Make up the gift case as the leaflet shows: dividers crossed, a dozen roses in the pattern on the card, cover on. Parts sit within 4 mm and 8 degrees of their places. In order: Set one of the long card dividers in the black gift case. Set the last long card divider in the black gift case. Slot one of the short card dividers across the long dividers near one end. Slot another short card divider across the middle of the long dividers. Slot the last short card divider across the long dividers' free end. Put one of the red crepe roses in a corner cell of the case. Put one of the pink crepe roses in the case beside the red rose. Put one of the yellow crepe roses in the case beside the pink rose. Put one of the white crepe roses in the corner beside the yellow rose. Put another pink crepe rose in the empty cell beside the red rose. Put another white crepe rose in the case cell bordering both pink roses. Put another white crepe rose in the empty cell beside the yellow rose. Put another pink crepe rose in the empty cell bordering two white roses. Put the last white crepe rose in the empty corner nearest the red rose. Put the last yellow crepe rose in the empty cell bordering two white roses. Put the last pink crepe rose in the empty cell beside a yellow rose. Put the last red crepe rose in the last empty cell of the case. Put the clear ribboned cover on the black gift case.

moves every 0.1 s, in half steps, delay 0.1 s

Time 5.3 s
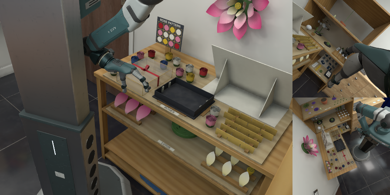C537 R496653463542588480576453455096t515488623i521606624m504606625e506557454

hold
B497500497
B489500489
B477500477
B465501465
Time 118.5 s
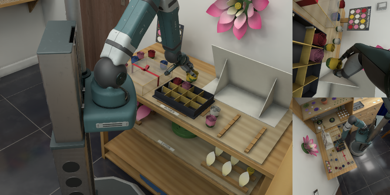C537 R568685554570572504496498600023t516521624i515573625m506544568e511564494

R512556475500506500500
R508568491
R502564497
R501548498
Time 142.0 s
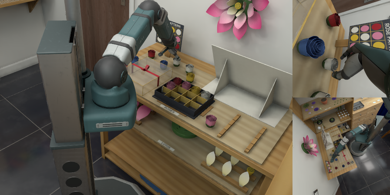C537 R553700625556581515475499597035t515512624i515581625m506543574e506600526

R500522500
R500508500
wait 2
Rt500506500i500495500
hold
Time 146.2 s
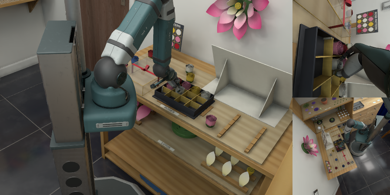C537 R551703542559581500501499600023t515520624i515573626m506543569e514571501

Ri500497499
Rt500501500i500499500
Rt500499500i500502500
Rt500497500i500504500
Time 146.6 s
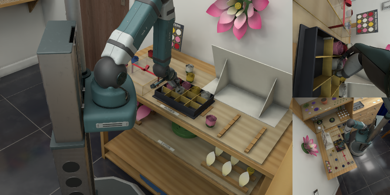C537 R551703542559581500501499600023t515520624i515573626m506543569e513571501

Rt500494500i500505500
Rt500494500i500506500m500500503
Rt500497500i500504500m500500504
Ri500501500m500500504
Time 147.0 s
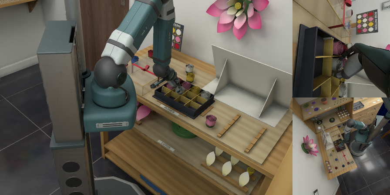C537 R551703542559581500501499600032t515515624i515579626m506543570e513571501

R500496500m500500503
R500478500
R500458500
R501448503
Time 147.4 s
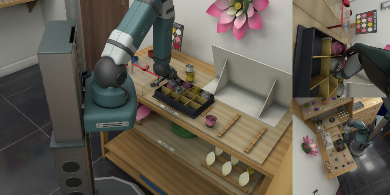C537 R551701542559581500501499600032t515514624i515579626m506543574e513570500

R504452514500498500500
R515466541499494497500
R524482570499492497500
R528494591499490497500
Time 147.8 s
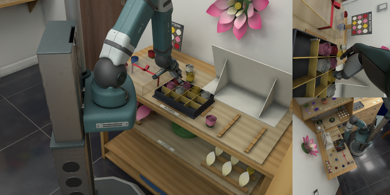C537 R553691548560580502498499600032t515514624i515579626m506543574e508563495

R529500601502490497500
R530502603502490497500
R530502603500490496500
R530502603500490496500
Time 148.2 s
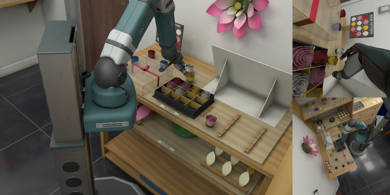C537 R559691568561579506492500600032t515514624i515579626m506543574e509569502

R530502603503492495500
R530502603503492495500
R530504603502492497500
R525508596500492496500
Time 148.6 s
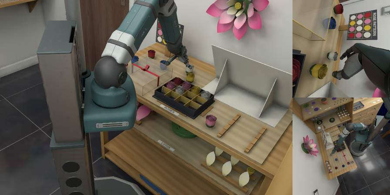C537 R566691590564577510486500599032t515514624i515579626m506543574e511578510

R521514582502494497500
R514522552
R505524524
R499516506
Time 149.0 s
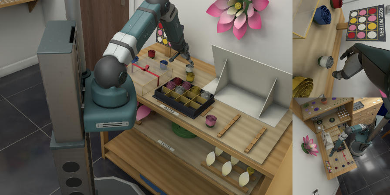C537 R571694604564576512483500598032t515514624i515579626m506543574e513589517

hold
hold
hold
R500500500
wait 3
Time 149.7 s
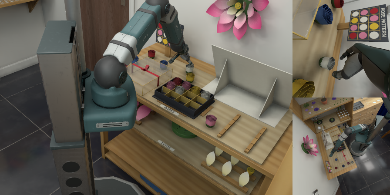C537 R571696605564575512482499598032t515514624i515579626m506543574e514591518

R500514500t501497500i500502500
R500530500498498499500
R500538500
R500534500500500500500t500499500
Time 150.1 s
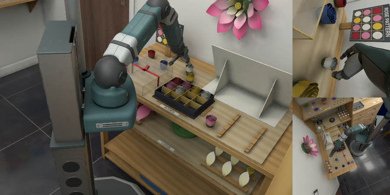C537 R571699605565575512482500598035t515513624i515581626m506543574e514593519

R500520500
hold
hold
R498500499
hold
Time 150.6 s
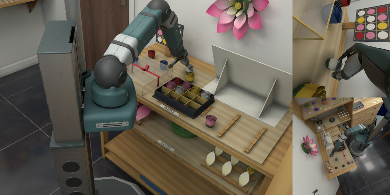C537 R571704605565575512482500598036t515512624i515581626m506543574e515596520

hold
Rt500505500i500495500
hold
Rt500505500i500495500
Rt500504500i500494500
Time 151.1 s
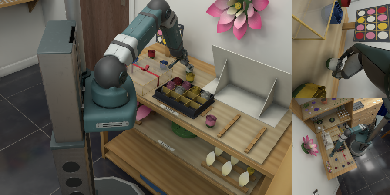C537 R570704605565575512482500598030t515515624i515577626m506543574e515596520

Rt500504500i500494500
Rt500502500i500497500
Rt500503499i500497499m500500498
Rt500506499i500494499m500500497
R501496498m500500497
R501484498m500500497
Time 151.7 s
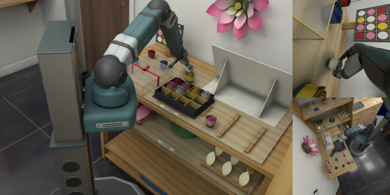C537 R571704605565575512482500598027t515517624i515574626m506543572e515596520

R500466500
R500440500
R499422497
R498428480
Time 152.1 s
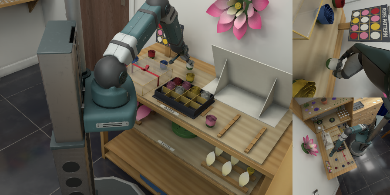C537 R571695605565575512482499598026t515517624i515573626m506543569e514592518

R497448459500502500500
R493470429500506500500
R491486404500508500500
R489496392500508500500
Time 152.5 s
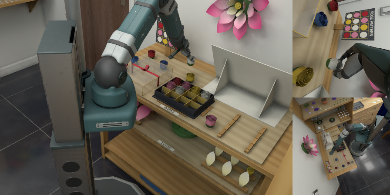C537 R569686596565575511484499599025t515518624i515573626m506543569e511580511

R490500390500510500500
R492500391499510502500
R490498390497510501500
R490498390498510499500
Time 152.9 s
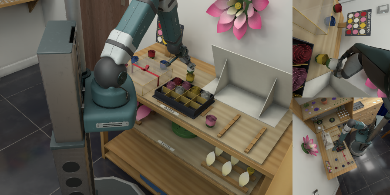C537 R566685571565575507491499600025t515518624i515572626m506543569e510570502

R490500390500512500500
R492500391499514502500
R491500393499514502500
R491504397500514500500
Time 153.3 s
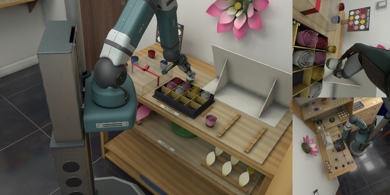C537 R563685549566575501499499600024t515519624i515572626m506543569e509563493

R494512408500512500500
R497530438498508499500
R500550468498504499500
R503564488t499504500i501496499m500501499
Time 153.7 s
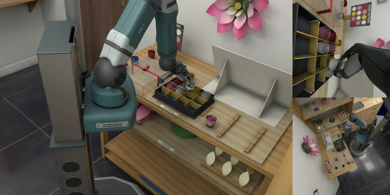C537 R562688534566575497506499600024t515519624i515572626m506543569e511561489

R502566497
R501554498
R501536498
R500518500
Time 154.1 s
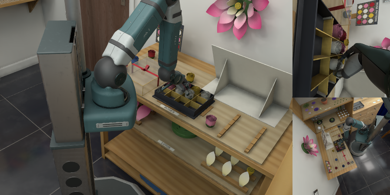C537 R562701532566575496507499600024t514519624i516571625m506544568e519571496

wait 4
Rt500502500i500498500
Rt500499500i500501500
Rt500498500i500502500
Rt500496500i500504500
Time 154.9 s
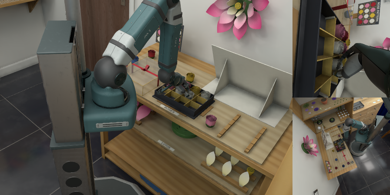C537 R562703532566575496507499600025t514519624i515572625m506544568e520573497

Rt500495500i500506500m500500502
Rm500500504
Rt501498500i500504500m500500504
Rt501500500m500500503
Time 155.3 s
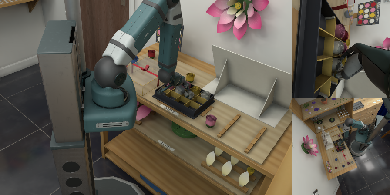C537 R562703532566575496507499600032t514514624i515578625m506544571e520573497

R500486500m500500502
R500464500
R501448498501502503500
R503448495502506504500
